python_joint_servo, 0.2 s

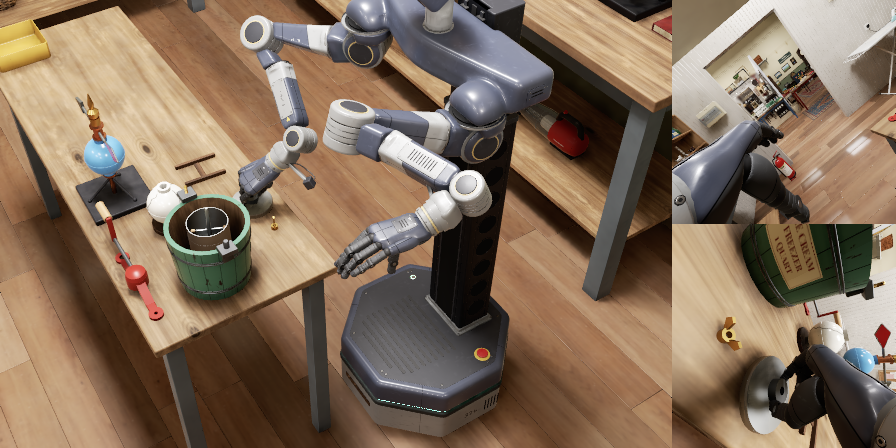R joints 52 77 -134 114 10 -76 80, 417 -263 31, 6 -47 -88, 99 12 0, 17, tips 16 23 124, 15 66 125, 7 44 64, -9 41 57, -21 41 52. L joints -7 110 81 107 -48 -111 -97, 470 398 401, 46 -8 -88, -87 15 -47, 96, tips 15 12 123, 21 -106 124, 4 -106 125, -13 -107 122, -28 -104 102. Torso joints 564. Base. Camera 1058 1324 1606, -35 -62 -71, -86 51 -2
right.servo_j([0.907, 1.338, -2.337, 1.989, 0.168, -1.333, 1.395])
right.gripper.move(0.017)
right.move_thumb(0.016, 0.023, 0.124)
right.move_index(0.015, 0.066, 0.125)
right.move_middle(0.007, 0.044, 0.064)
right.move_ring(-0.009, 0.041, 0.057)
right.move_little(-0.021, 0.041, 0.052)
left.servo_j([-0.114, 1.928, 1.408, 1.863, -0.841, -1.944, -1.698])
left.gripper.move(0.096)
left.move_thumb(0.015, 0.012, 0.123)
left.move_index(0.021, -0.106, 0.124)
left.move_middle(0.004, -0.106, 0.125)
left.move_ring(-0.013, -0.107, 0.122)
left.move_little(-0.028, -0.104, 0.102)
torso.move(0.564)
base.move(0.000, 0.000, 0.000)

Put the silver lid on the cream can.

right.servo_j([0.930, 1.402, -2.296, 2.057, 0.213, -1.331, 1.352])
right.gripper.move(0.002)
right.move_thumb(0.017, 0.045, 0.118)
right.move_index(0.019, 0.045, 0.118)
right.move_middle(0.007, 0.045, 0.063)
right.move_ring(-0.010, 0.041, 0.056)
left.servo_j([-0.114, 1.929, 1.408, 1.864, -0.841, -1.945, -1.699])
